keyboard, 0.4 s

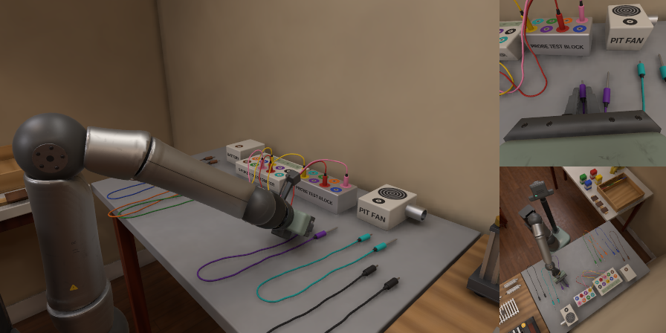R 122 454 738, 54 59 60, 74 0 -67, 12. Base. Camera 469, -1 37 93, 100 3 0

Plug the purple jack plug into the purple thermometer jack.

> a2 r5 s2 k1 x12
